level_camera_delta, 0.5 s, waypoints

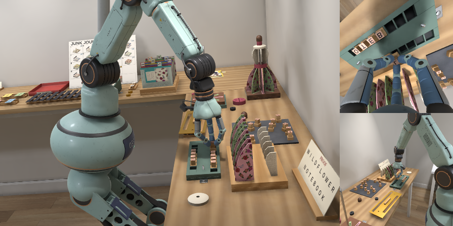R 77 540 1296, 7 100 0, 91 -6 42, 11, tips 0 -14 147, 11 6 146, -12 8 147. Base. Camera 604, -4 31 95, 99 11 0

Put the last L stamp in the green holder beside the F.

R500513501499502503489t500508496i499499500m509491494 B500500500
